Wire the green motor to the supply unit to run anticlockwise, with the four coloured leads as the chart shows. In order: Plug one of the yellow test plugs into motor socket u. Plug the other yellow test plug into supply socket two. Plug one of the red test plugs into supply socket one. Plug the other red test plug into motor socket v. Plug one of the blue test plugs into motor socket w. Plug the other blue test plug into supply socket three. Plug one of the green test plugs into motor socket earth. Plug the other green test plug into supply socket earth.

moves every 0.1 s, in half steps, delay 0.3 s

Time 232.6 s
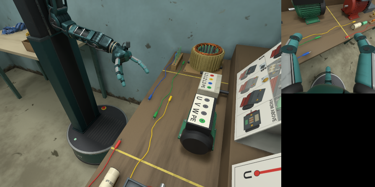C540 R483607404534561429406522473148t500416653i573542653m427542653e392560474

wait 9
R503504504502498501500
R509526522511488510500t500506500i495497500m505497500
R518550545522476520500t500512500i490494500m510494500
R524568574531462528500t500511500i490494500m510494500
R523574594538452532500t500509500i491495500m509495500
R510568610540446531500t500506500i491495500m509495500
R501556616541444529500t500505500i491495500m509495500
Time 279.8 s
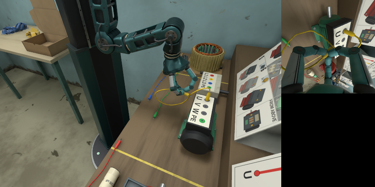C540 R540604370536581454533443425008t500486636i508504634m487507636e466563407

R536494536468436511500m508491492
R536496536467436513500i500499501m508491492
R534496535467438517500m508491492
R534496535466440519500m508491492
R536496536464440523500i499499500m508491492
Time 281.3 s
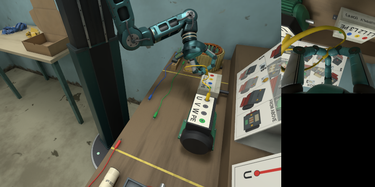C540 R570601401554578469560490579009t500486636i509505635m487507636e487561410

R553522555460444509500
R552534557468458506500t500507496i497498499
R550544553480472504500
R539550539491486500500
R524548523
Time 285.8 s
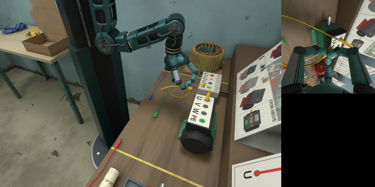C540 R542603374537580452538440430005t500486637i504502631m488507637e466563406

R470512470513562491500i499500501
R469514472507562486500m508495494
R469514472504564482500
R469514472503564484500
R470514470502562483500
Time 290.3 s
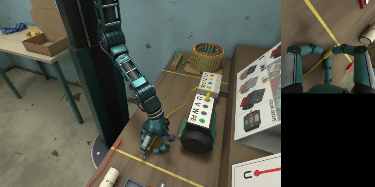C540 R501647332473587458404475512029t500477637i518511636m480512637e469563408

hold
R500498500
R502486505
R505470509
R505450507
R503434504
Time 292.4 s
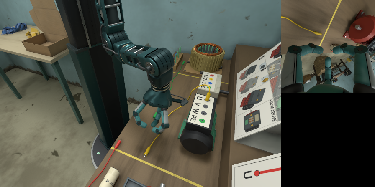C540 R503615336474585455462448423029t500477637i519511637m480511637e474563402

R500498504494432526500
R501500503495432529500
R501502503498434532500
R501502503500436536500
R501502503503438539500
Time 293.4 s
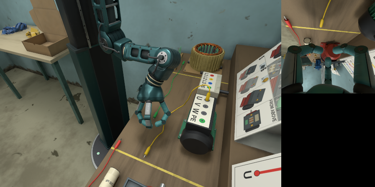C540 R504615337497578437578463450029t500477637i519511637m480511637e469563407

R504506502519450552500
R504508502521454553500
R504508500523458554500
R504510500524460554500
R504514500525458553500
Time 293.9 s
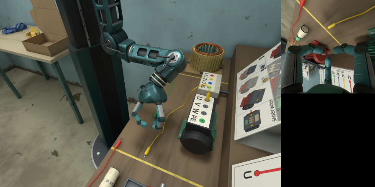C540 R505616337492583445600506493029t500477637i519511637m480511637e472563404

R504518502524450545500
R501522503522442537500
R500530504522438533500
R498542504519442529500
R499556502513460520500
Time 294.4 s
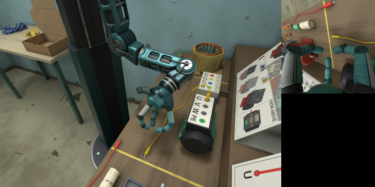C540 R505619338471585456581546537029t500477637i519511637m480511637e480562400

R500566500506480510500
R501556498
R501540498
R498520499
hold
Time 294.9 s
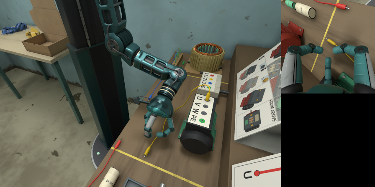C540 R505631338470585456547553570029t500477637i519511637m480511637e478563402

hold
hold
hold
R501502498
hold
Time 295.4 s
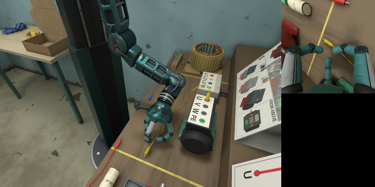C540 R505636338471585456547553570029t500477637i519511637m480511637e480562401

hold
hold
R487518491500490500500
R475534483500482500500
R471542481
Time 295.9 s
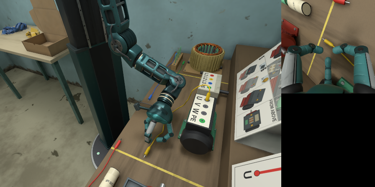C540 R505637338471585456547553570029t500477637i519511637m480511637e480562401

R480540481
R489534481500498500500
R494524486t500503500i497499500m503499500
R499516493t500505500i496497500m504497500
R499510497t500505500
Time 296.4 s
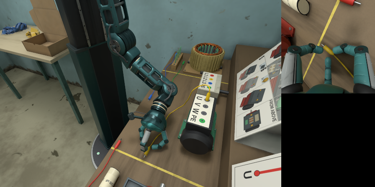C540 R500645334474585454542553574029t500477637i519511637m480511637e480562400

Rt500504500i496498500m504498500
Rt500504500i496498500m504498500
Rt500499500i499500500m501500500
Rt500502498i497498498m503498498
Rt500503497i495497497m505497497
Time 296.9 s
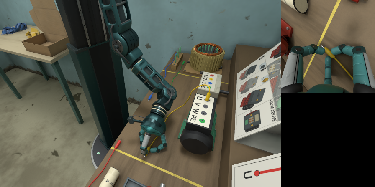C540 R500647332475585454541553574019t500482637i515509636m485509636e483562398

R497506501t500504498
hold
hold
R498494504500502500500t500501500m505497497
R500478509498504499500t500502499i493496496m507496496
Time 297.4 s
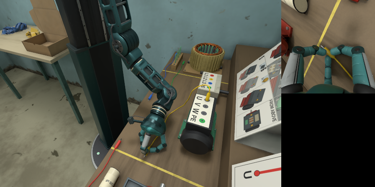C540 R500648332475585454541553574013t500486634i514508635m487508635e482562398

R508452520495508493500t500503498i492495495m508495495
R515432534493514488500
R524414550490520479500t500501499
R533404563488524474500
R543400575490530466500
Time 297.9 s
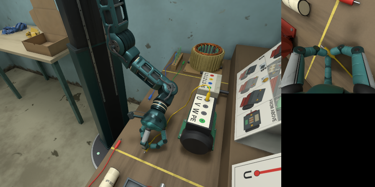C540 R501641335476585453546553572011t500489633i514508636m487508636e478563401

R549404582489530459500
R551416583492512449500
R548428579492494440500
R547436577493486432500
R552444575499490426500
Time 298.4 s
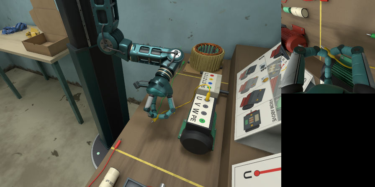C540 R511617353490585449574541553011t500489632i514508636m487508636e468563406

R556454572508498426500
R559462569517506426500
R563468567526518430500
R561474566534526436500
R564480565541534444500
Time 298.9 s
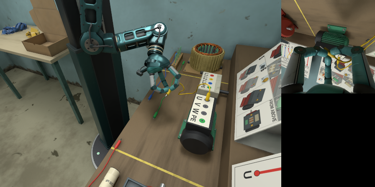C540 R526602372543574448582493557011t500489632i514508636m487508636e451561403

R563486562544538451500
R568492560547542459500
R574498563550546467500
R584506568550550476500
R593516575546554483500
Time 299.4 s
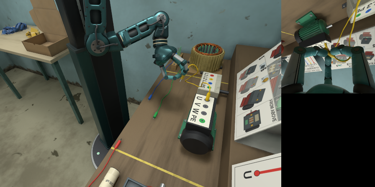C540 R542596389564561453575438522011t500489632i514508636m487508636e455561400

R596524572534550494500
R591528565521544508500
R576528553510534516500
R564530543503528517500
R566540542504526502500
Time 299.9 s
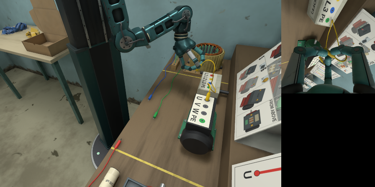C540 R564600406552569449561429466011t500489632i514508636m487508636e481562408

R574552545508524484500
R556548536510518480500
R527524518
hold
R499500497
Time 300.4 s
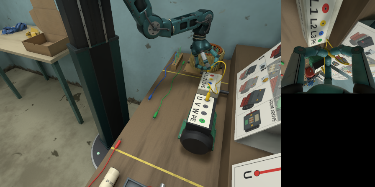C540 R582611418537572441551432448011t500489632i514508636m487508636e507554419

R498500499500500500500
hold
hold
hold
hold
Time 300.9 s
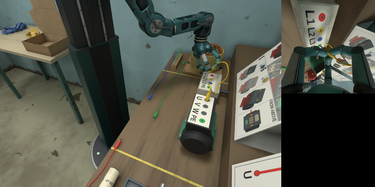C540 R584612419537572442548431446011t500489632i514508636m487508636e510552420

hold
hold
hold
hold
hold
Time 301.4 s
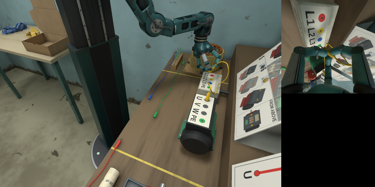C540 R584612419537572442548431446011t500489632i514508636m487508636e510552420

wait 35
R508510502500502496500
R516520503501502494500
R520524505499504493500
R522524506500504491500
R520524505500504491500
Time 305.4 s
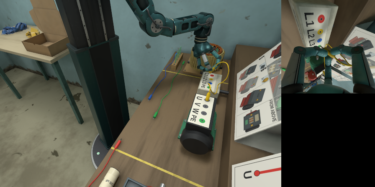C540 R585614420538572441546430445011t500489632i514508636m487508636e510552420

R516522503502502492500
R512512504
R504506500501500498500
hold
R500500500
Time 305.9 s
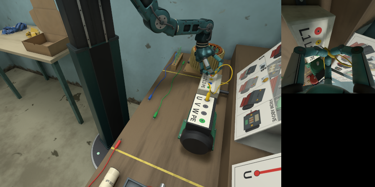C540 R590620421541569440540427444011t500489632i514508636m487508636e514549422

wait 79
R500502500
R500504500502500501500
R499508502
R500510500
R500512500
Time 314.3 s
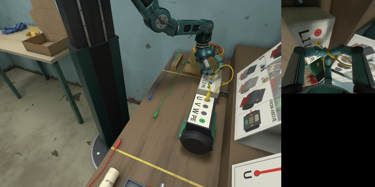C540 R591620421541569440540427444011t500489632i514508636m487508636e515549422

R500508500502500501500
R496504504510500507500
R492498512520500514500
R490496515525500517500
R491500513525500517500
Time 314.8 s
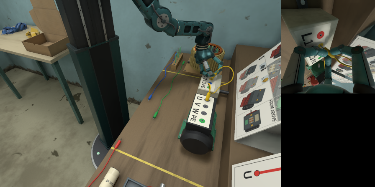C540 R591623421541570441540428443011t500489632i514508636m487508636e516548423

R495504506516500512500
R496508503
R498512499
R500510500
R498508499
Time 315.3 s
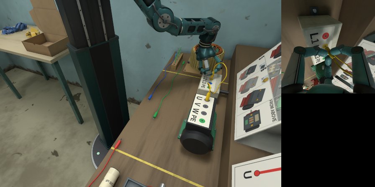C540 R589622424531583455548445432011t500489632i514508636m487508636e518547420

hold
hold
hold
hold
hold
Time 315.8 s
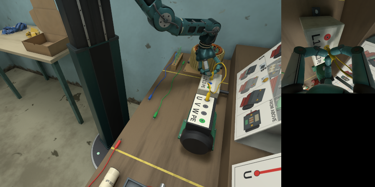C540 R588624425531584455548446432011t500489632i514508636m487508636e519547420

hold
R501502498
hold
hold
hold
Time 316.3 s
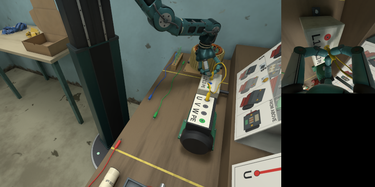C540 R588624425531584455548445432011t500489632i514508636m487508636e519547420

hold
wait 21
R500500500513500509500t500501500i490494493m509495493
R500500500527500518500t500505497i485492488m514492489
R501502498522500515500i485491488m515492488
R501508498
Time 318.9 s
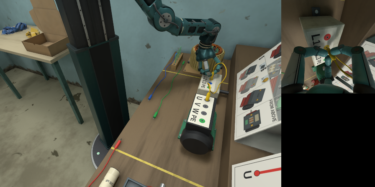C540 R588624424531584455548446432011t500489632i514508636m487508636e519547420

R500510500
R498512499
hold
R498506499
hold
